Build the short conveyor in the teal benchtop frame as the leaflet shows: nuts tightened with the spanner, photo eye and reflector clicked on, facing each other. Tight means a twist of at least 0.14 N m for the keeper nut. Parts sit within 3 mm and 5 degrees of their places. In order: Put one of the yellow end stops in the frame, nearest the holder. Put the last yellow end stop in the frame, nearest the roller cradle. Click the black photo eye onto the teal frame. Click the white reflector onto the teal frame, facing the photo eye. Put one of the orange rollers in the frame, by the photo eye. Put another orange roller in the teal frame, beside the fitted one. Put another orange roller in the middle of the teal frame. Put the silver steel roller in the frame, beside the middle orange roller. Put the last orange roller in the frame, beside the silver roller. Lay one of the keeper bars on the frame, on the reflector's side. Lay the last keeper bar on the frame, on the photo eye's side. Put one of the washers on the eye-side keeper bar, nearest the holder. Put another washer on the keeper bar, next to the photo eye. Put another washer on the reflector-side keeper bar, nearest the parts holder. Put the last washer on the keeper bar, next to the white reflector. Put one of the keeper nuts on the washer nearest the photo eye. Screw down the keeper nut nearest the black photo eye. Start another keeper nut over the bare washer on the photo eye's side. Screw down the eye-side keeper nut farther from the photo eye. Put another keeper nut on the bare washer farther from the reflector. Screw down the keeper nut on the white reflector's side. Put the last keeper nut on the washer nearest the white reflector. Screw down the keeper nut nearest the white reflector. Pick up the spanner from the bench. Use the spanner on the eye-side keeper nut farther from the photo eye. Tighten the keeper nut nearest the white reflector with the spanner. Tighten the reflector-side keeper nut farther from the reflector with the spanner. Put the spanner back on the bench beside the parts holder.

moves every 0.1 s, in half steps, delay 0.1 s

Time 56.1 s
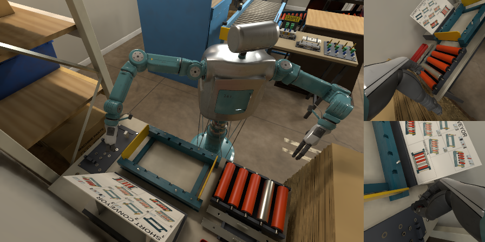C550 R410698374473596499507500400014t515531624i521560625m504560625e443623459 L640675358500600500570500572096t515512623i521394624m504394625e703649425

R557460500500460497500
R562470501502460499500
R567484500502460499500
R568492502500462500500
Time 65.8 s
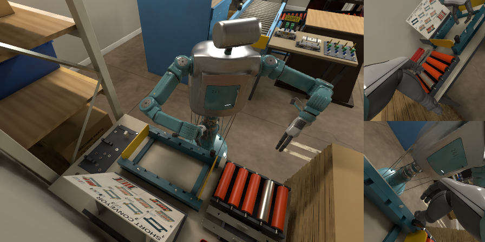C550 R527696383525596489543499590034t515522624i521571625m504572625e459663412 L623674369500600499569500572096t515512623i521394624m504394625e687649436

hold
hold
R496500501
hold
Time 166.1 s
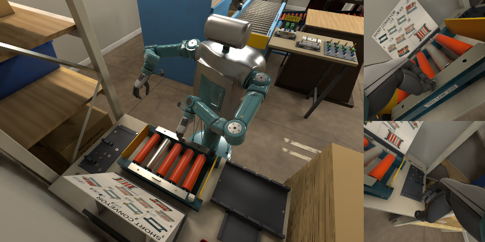C550 R442677453501600501423501436034t515523624i521571625m504572625e449652537 L500707396497600496543505590001t515462625i521447626m504446625e560655366

hold
hold
hold
hold
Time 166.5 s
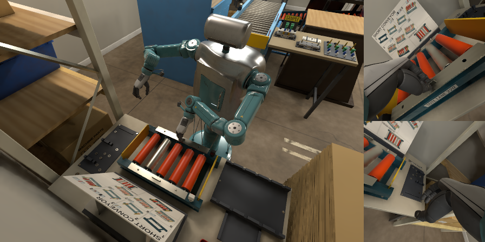C550 R442677453501600501423501436034t515523624i521571625m504572625e449652537 L500707396497600496543505590001t515462625i521447626m504446625e560655366

L500502500
L500506500
L500510500
L500510500498500501500
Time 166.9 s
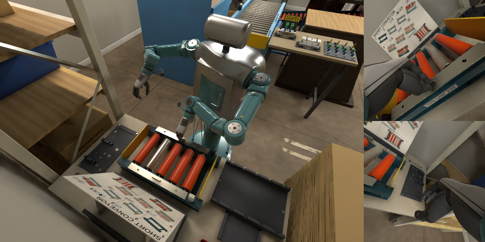C550 R442677453501600501423501436034t515523624i521571625m504572625e449652537 L500708396497600496543505590001t515462625i521447626m504446625e560656366

L500510500
L501510502
L501512502
L500510500
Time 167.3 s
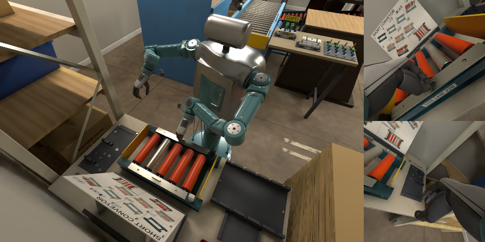C550 R442677453501600501423501436034t515523624i521571625m504572625e449652537 L500710396496600495543506590001t515462625i521447626m504446625e560657366

L500510500
L500510500
L500510500
Lt503483494i499514494m500506497
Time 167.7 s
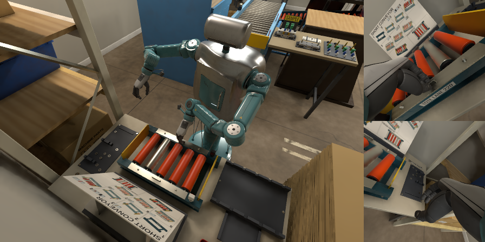C550 R442677453501600501423501436034t515523624i521571625m504572625e449652537 L500713396496600495543506590001t515462625i521447626m504446625e560658366

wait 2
Lt501491497i498507497m500503498
Lt499500500i499500500m501500500
Lt499501500i499499500m500499500
Lt500501500i500498500m500498500
Lt500501500i500498500m500497500
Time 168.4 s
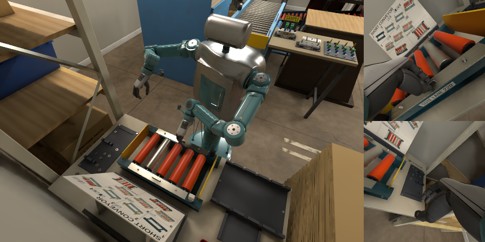C550 R442678453501600501423501436034t515523624i521571625m504572625e449652537 L500713396496600495543506590004t515464625i522446626m504445625e560659366

Lt500502500i500497500m500497500
Lt500508499i499490499m500492500
Lt500510499
Lt500510499
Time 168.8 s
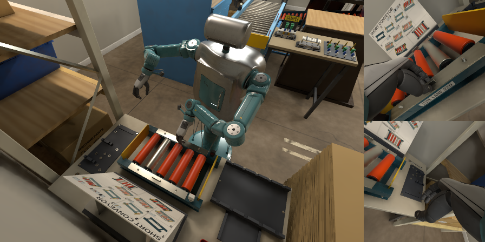C550 R442677453501600501423501436034t515523624i521571625m504572625e449652537 L500714396496600495543506590009t515466625i522442626m504441625e560659366

Lm500496501
L499496498t500499500m500496501
L499470498t500496501
L500444497500502500500m500496501e494452489
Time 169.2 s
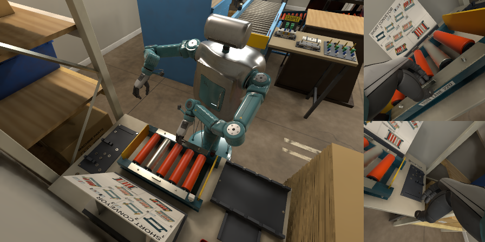C550 R442677453501600501423501436034t515523624i521571625m504572625e449652537 L500713396496600495543506590024t515475624i521435625m504437625e560659367

L508434488500512500500i500501500m500499500e510432477
L514440476500522497500m500501500e535434464
L519452466502532499500
L521462462502536499500
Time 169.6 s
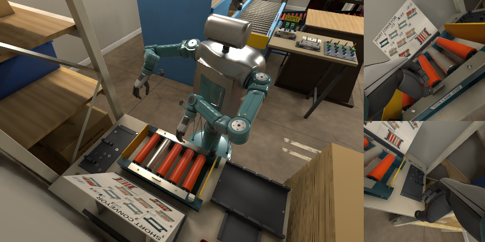C550 R442678453501600501423501436034t515523624i521571625m504572625e449652537 L502701394496600495550506586021t515471625i521436625m504434625e563647362

L523466461502538499500m500501500
L521468460502540499500
L521470460503540497500
L523468458503540497500
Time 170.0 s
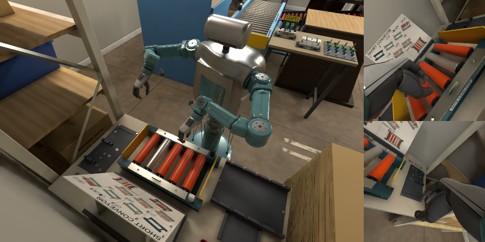C550 R442677453501600501423501436034t515523624i521571625m504572625e449652537 L506694386496600497572505569020t515471625i521436625m504436625e580641355

L523468461502540499500
L523468461502538499500
L521468460502538499500
L521470460500540497500
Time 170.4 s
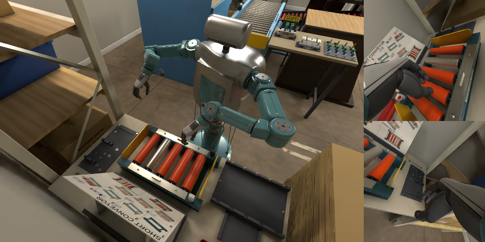C550 R442677453501600501423501436034t515523624i521571625m504572625e449652537 L511687377497600499589503546020t515471625i521436625m504436625e598637352

L523470458500540497500
L521470460500540497500
L521470462500538500500
L520472464500536500500
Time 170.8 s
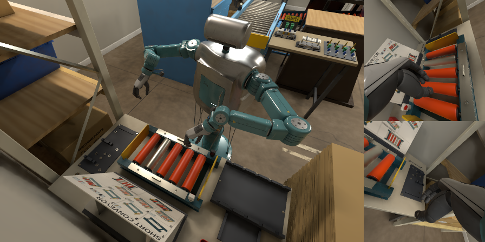C550 R442677453501600501423501436034t515523624i521571625m504572625e449652537 L516681369499600500598501519020t515471625i521436625m504436625e610634353

L516476469499530498500
L512480477499524498500
L509488485499516498500
L507492489500510500500
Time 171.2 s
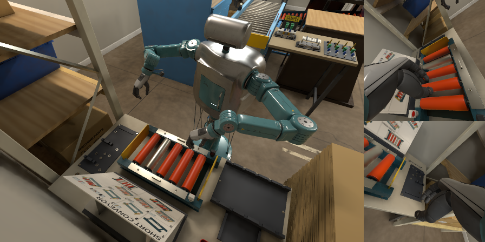C550 R442677453501600501423501436034t515523624i521571625m504572625e449652537 L519675362499600500600501496020t515471625i521436625m504436625e615633354

hold
hold
hold
B500500501
B502500507
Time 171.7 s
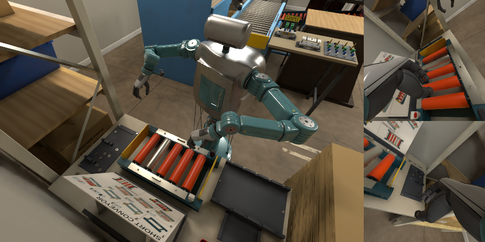C550 R442677453501600501423501436034t515523624i521571625m504572625e449652537 L520674361499600500600501492020t515471625i521436625m504436625e616633354

B506499520
B511498535
B515498547
B518498557
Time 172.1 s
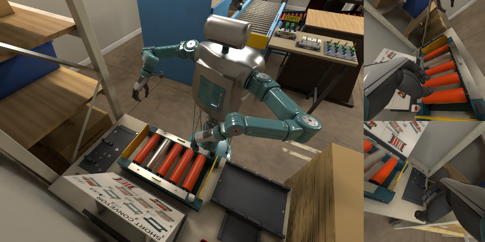C550 R442677445500600501427501431034t515523624i521571625m504572625e444652529 L525674357499600500600501498020t515471625i521436625m504436625e621633355

B520497566
B521497571
B522497573
B522498572
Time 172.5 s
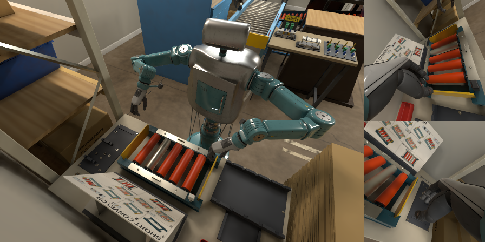C550 R445678415500600501442501419034t515523624i521571625m504572625e431652498 L543674345499600500599501517020t515471625i521436625m504436625e638633362

B521498568
B519498561
B516497552
B512498541
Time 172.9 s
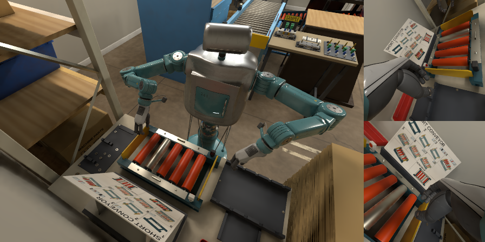C550 R455678385500600502460501408034t515523624i521571625m504572625e424652463 L565674337499600500593501537020t515471625i521436625m504436625e654633373

B508499528
B504499513
hold
hold
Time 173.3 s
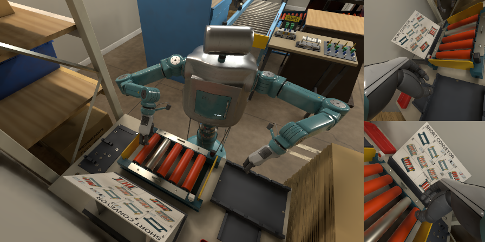C550 R461677372500600501468501405034t515523624i521571625m504572625e423652448 L576674334499600500589501545020t515471625i521436625m504436625e661633379

hold
hold
hold
hold
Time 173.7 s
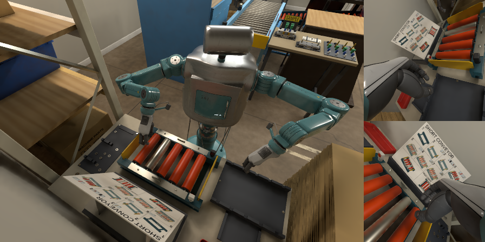C550 R460677373500600501468501405034t515523624i521571625m504572625e423652448 L575674335499600500589501545020t515471625i521436625m504436625e660633379

Rt500499500i500501500
Rt500494502i499507502m500494497
Rt500483502i498519502m501479483
Rt501473500i496528499m501475466
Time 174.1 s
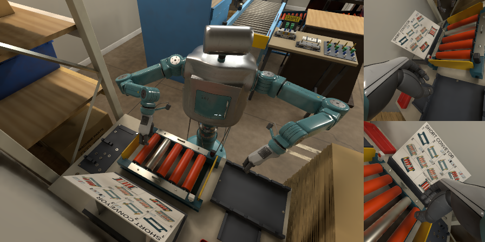C550 R460677373500600501468501405038t514519625i520576627m504568623e423652448 L575674335499600500589501545020t515471625i521436625m504436625e660633379

Rt501472498i495526497m501480459
Rm501491470
Ri498507498m501499485
Rt500497499m501500492
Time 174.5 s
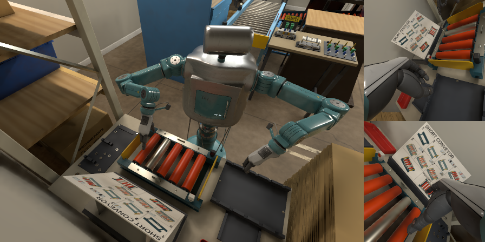C550 R460677373500600501468501405069t515490624i515604624m506543580e423652448 L575674335499600500589501545020t515471625i521436625m504436625e660633379

hold
hold
hold
R491482502500498500500t500507501i500497501
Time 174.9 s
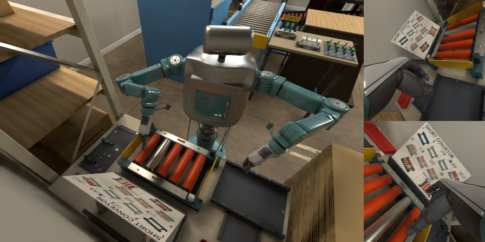C550 R460677373500600501468501405072t515488623i515606624m506544574e423652448 L575674335499600500589501545020t515471625i521436625m504436625e660633379

R479470506500496500500t500513502i500492502
R451494516500490500500t500515500i500487502
R426528523500484500500t500513495i500485497
R412548528500482500500t500511489i500489494
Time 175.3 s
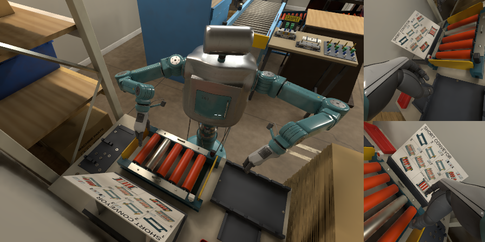C550 R453676375500600501473501404052t515502624i515595626m506543574e421650453 L575674335499600500589501545020t515471625i521436625m504436625e660633379

R410550529497482500500t501511483i500490487
R412550528497482500500t501509487i501489485
R412550528499482498500t501511492i501489489
R413554526500480500500t500511497i501490494
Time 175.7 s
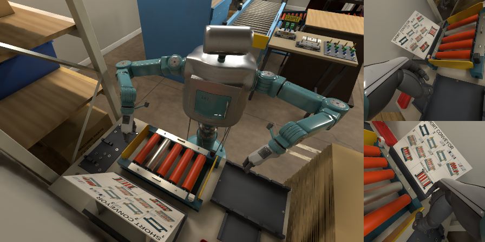C550 R435686381500600500487500401030t517516608i516578611m506543574e418647473 L575674335499600500589501545020t515471625i521436625m504436625e660633379

R416558527498480501500t501511499i501491499
R420564526498482501500i501495500
R426570523500482500500i501495500
R434578520500480500500t499494499i500498499
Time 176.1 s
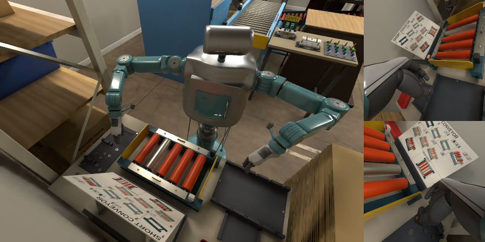C550 R417699386500600500500500400014t517527607i517569608m506543574e418643481 L575674335499600500589501545020t515471625i521436625m504436625e660633379

R440584518498480501500t499499499i501493498m500500498
R444586517498480501500t499500500i500499500m499500500
R451586516498482501500t501503501m500500501
R462578513498486501500t501500500i500500501m500500501
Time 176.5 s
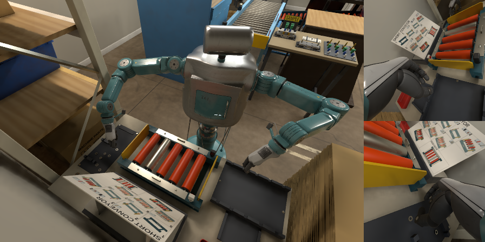C550 R405717390501600499515499401013t517526606i518564607m506543573e419648480 L575674335499600500589501545020t515471625i521436625m504436625e660633379

R476568509500490500500t501504498i501494498m500500498
R488552504t500501500i500499500m500501500e505520483
R496536501i499502501m500500501e503512487
R497516500500500503500i499504501
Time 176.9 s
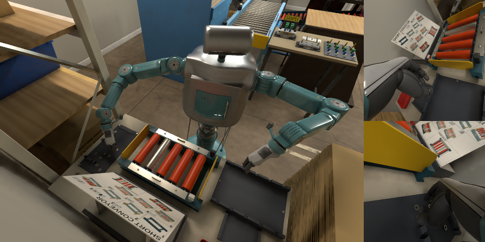C550 R400730392501600499521499402010t517529606i518563607m506544573e420655475 L575674335499600500589501545020t515471625i521436625m504436625e660633379

hold
hold
hold
hold
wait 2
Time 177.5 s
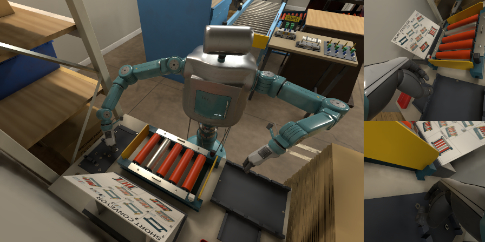C550 R400731392500600499521499402012t517528606i517566608m506543574e420656475 L575674335499600500589501545020t515471625i521436625m504436625e660633379

R502512499
R502524499
R502528499
R500524500
R502518499
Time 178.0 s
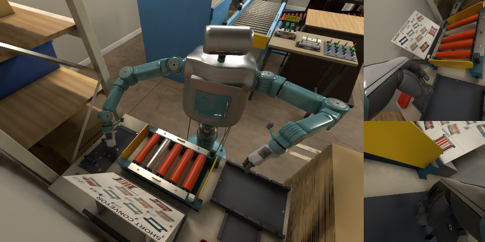C550 R400735391500600499521499402012t517528606i517566608m506543574e421658474 L575674335499600500589501545020t515471625i521436625m504436625e660633379

R500512500
hold
R500504500
hold
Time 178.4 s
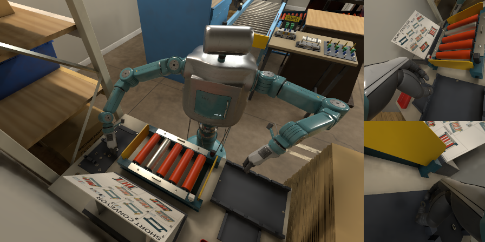C550 R400737391500600499520499402012t517528606i517566607m506543574e421660473 L575674335499600500589501545020t515471625i521436625m504436625e660633379

hold
Ri500500501
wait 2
Rt500501501
Rt500503500i500498500
Rt500505500i500495500
hold
Ri500495500
Rt500502500i500496500
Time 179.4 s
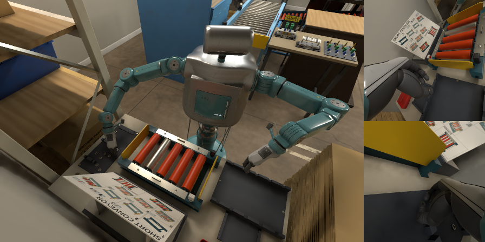C550 R400737391500600499520499402006t517532606i518562607m506543574e421660473 L575674335499600500589501545020t515471625i521436625m504436625e660633379

Ri500496500
Rt500502500i500496500
Rt500499500i500499500m500500499
Rt500500499i500499499m500500497
Rt500502499i500498499
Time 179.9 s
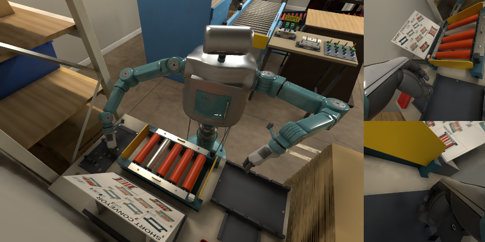C550 R400737391500600498520499402003t517533606i518558608m506543574e421660473 L575674335499600500589501545020t515471625i521436625m504436625e660633379

Rm500500497
Rm500500497
hold
R501500502
R501480502
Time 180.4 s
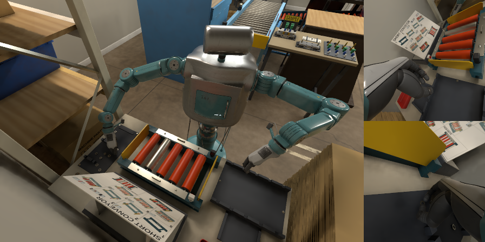C550 R400737391500600499520499402003t517533606i518559608m506544570e421660473 L575674335499600500589501545020t515471625i521436625m504436625e660633379

R505454503502498499500
R521432506500490500500
R542426510500482500500
R558420512500476500500
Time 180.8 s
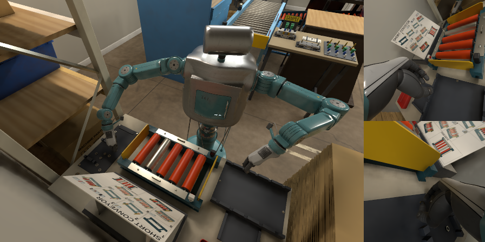C550 R402729392500600499523499403003t517533606i518558608m506543569e420655476 L575674335499600500589501545020t515471625i521436625m504436625e660633379

R568418514502470499500
R575416517502468499500
R579422518500468497500
R589436521499466498500
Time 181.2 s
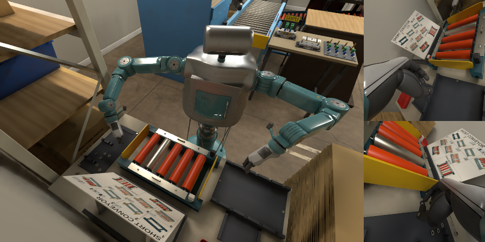C550 R416712395500600499542500409003t517533606i518558608m506543569e419645483 L575674335499600500589501545020t515471625i521436625m504436625e660633379

R597456522499466498500
R604476524502468499500
R610492525502468499500
R611508526500468497500
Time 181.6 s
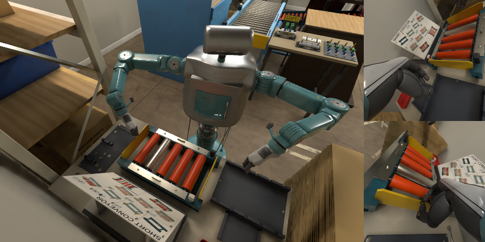C550 R436702400500600499562499422003t517533606i518558608m506543569e419639486 L575674335499600500589501545020t515471625i521436625m504436625e660633379

R608518526500468497500
R607526524502468499500
R604530524500468500500
R593530520499472498500
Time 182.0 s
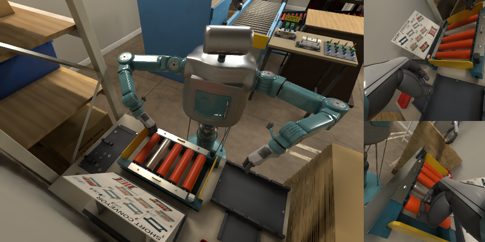C550 R459705405500600500579500438003t517533606i518558608m506543569e419642485 L575674335499600500589501545020t515471625i521436625m504436625e660633379

R576530518500476497500
R547532511502486499500
R522530505500494500500
R507520502
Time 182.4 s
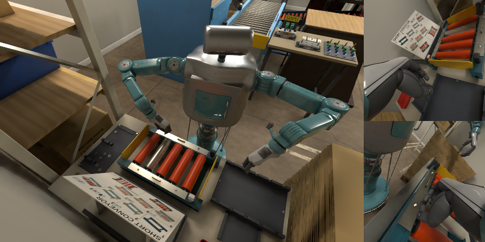C550 R475712408501600500588499452003t517533606i518558608m506543569e419651479 L575674335499600500589501545020t515471625i521436625m504436625e660633379

hold
hold
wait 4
R499502498
R499506498e499496496
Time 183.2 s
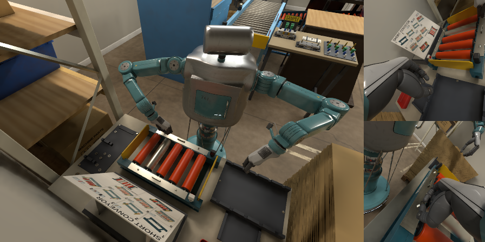C550 R476714409501600499588499453003t517533606i518558608m506543569e420652479 L575674335499600500589501545020t515471625i521436625m504436625e660633379

R499510498
R499512498
R500512500
R500512500
